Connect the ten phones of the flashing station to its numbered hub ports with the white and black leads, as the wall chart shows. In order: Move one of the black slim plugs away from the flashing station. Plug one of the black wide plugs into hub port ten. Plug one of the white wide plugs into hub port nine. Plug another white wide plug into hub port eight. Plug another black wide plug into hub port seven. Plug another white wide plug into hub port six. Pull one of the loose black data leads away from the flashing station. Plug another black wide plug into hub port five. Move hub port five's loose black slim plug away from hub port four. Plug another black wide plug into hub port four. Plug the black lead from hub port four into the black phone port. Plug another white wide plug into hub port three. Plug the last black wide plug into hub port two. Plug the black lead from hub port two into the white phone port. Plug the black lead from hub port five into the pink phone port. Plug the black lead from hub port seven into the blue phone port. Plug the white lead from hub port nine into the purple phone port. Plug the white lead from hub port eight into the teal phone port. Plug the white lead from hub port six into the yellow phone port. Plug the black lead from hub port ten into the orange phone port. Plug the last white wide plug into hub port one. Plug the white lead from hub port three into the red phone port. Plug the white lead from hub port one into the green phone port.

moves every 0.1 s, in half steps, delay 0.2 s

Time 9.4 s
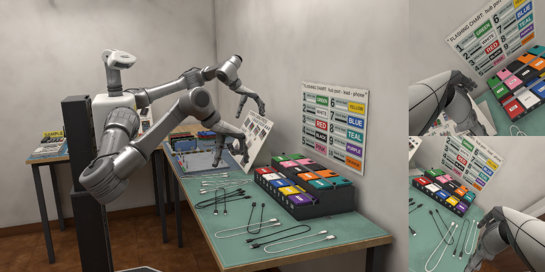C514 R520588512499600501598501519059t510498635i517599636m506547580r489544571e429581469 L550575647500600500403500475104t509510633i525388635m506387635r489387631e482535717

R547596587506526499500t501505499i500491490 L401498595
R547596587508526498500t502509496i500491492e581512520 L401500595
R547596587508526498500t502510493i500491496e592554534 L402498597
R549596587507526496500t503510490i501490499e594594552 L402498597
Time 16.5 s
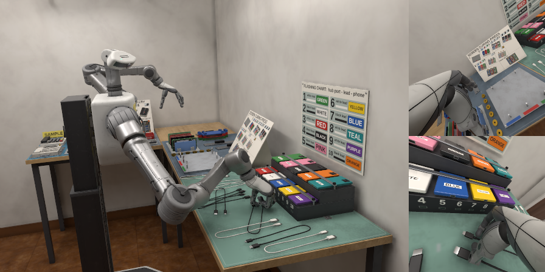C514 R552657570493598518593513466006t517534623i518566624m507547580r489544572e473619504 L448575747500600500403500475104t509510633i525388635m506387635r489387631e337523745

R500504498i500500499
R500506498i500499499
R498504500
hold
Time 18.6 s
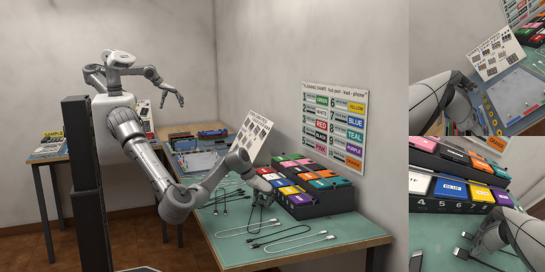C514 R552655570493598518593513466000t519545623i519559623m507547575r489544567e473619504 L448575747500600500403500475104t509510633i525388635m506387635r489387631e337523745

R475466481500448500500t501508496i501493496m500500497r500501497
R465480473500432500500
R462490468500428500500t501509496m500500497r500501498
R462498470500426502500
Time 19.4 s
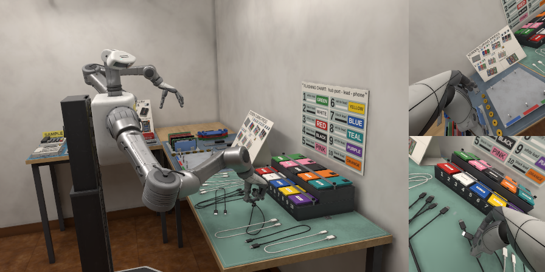C514 R542647561483598507591513538000t519545623i519559623m507547569r489546562e465597484 L448575747500600500403500475104t509510633i525388635m506387635r489387631e337523745

R462498472502426501500
R461496472500426502500t501509496i502491496m500501500
R461496472500426502500
R461504472500428502500
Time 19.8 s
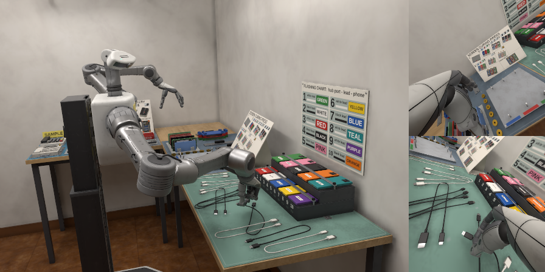C514 R532647554482598496551513585000t519546623i519559624m507548568r489546560e463583479 L448575747500600500403500475104t509510633i525388635m506387635r489387631e337523745

R463514474500430502500
R473526482501450504500
R487538491501476504500
R495536497
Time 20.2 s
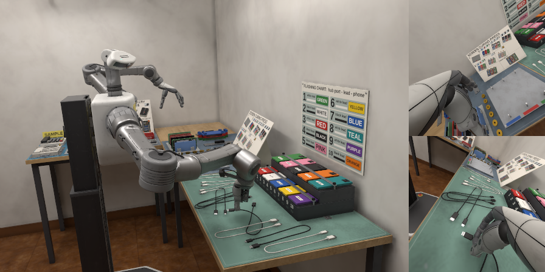C514 R525649548487598488503513599000t519546623i520559624m507549568r489546560e465581479 L448575747500600500403500475104t509510633i525388635m506387635r489387631e337523745

R498526500
R498514500
hold
hold
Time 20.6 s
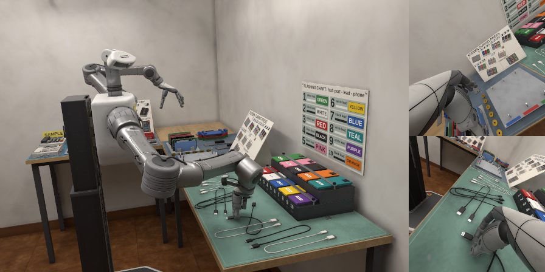C514 R524656548486598487497512599000t519546623i520559624m507549568r489546560e466585481 L448575747500600500403500475104t509510633i525388635m506387635r489387631e337523745

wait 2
Rt501509495i501492496
Rt500503497i500497498m500499504r500499503
Rt499494499i499504499m500499506r500499507
Rt498489500i498508500m500498509r500497510
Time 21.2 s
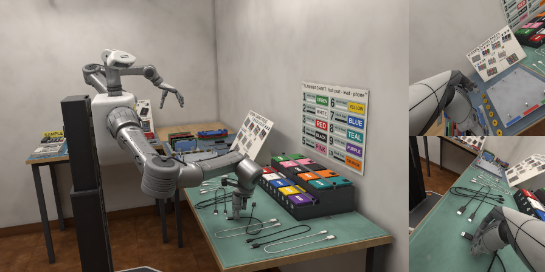C514 R524656548486598487497513599000t519546623i520559624m507549568r489546560e466586481 L448575747500600500403500475104t509510633i525388635m506387635r489387631e337523745

Rt498489500i498509501m500500505
Rt499493500i499505501r500499505
Rm500500502
Rm500499504
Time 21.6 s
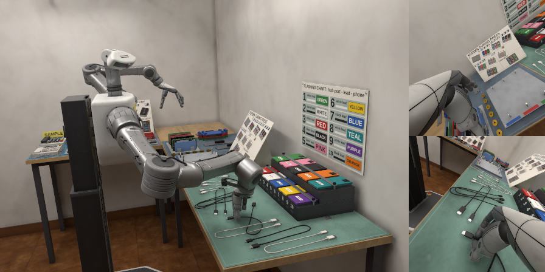C514 R524656548486598487497513599001t518538623i519564623m507547575r489544568e466586481 L448575747500600500403500475104t509510633i525388635m506387635r489387631e337523745

Rt500501500
Rm499500502
R498496499
R498488499
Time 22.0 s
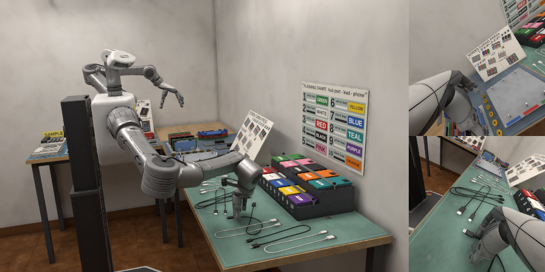C514 R524656548486598487497513599007t517534622i518567624m507546579r489544572e466586481 L448575747500600500403500475104t509510633i525388635m506387635r489387631e337523745

R500470498
R502440491500498498500
R511428471502496500500
R529448423504494501500
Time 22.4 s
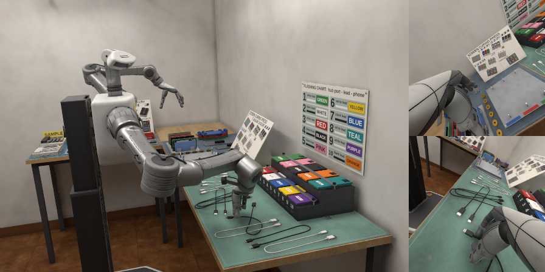C514 R524653548486598487497513599006t517535622i518567624m506546580r489544572e466584480 L448575747500600500403500475104t509510633i525388635m506387635r489387631e337523745

R548474382509490502500
R556492363511488502500
R558500363509488502500
R554508372506488501500
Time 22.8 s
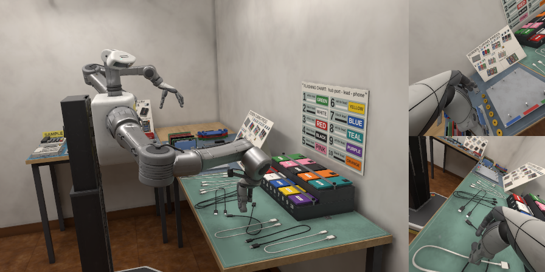C514 R530642533487599490492509599006t517535622i518567624m506546580r489544572e465576478 L448575747500600500403500475104t509510633i525388635m506387635r489387631e337523745

R549512394502490501500
R535516430
R522516462498498500500
R508510484
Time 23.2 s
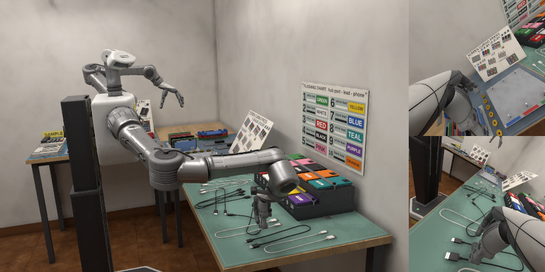C514 R542644506487599496484502599006t517535622i518567624m506546580r489544572e472581483 L448575747500600500403500475104t509510633i525388635m506387635r489387631e337523745

hold
hold
hold
hold
